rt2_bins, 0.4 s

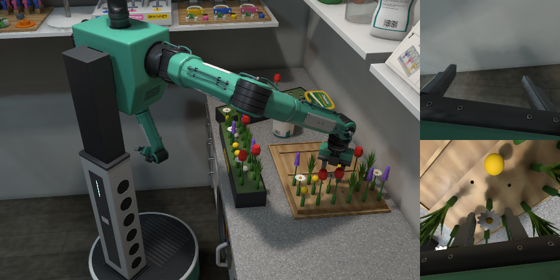R 243 -819 1020, -1 0 -100, 22 -97 0, 49. L 330 286 587, 24 86 -44, 59 -49 -64, 110. Base. Camera -894 -1175 1939, 65 52 -56, 62 -79 -2

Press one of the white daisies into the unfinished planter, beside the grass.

0 128 128 128 128 128 128 254 128 128 128 128 128 128 0 128 128 128
